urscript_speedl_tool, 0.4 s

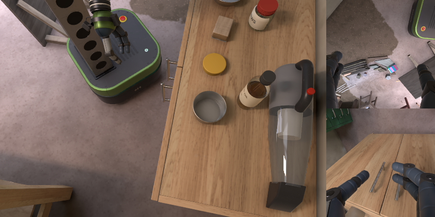R -155 682 412, 27 87 -42, 21 37 90, 40, tips 0 -29 145, 12 28 147, -12 28 147. L 46 515 1298, 0 100 0, -83 0 -56, 126, tips 0 75 145, 12 -74 147, -12 -74 147. Camera 1460, -2 95 31, 100 2 0

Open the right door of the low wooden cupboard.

speedl(in_tool([-0.093, -0.081, 0.128, -0.46, 0.03, 0.04]), a=5) # right
rq_move(174) # right
set_thumb([0.000, 0.000, 0.000]) # right
set_index([0.000, 0.000, 0.000]) # right
set_middle([0.000, 0.000, 0.000]) # right
speedl(in_tool([0.002, 0.000, 0.000, 0.00, 0.00, 0.00]), a=5) # left
rq_move(0) # left
set_thumb([0.000, 0.000, 0.000]) # left
set_index([0.000, 0.000, 0.000]) # left
set_middle([0.000, 0.000, 0.000]) # left
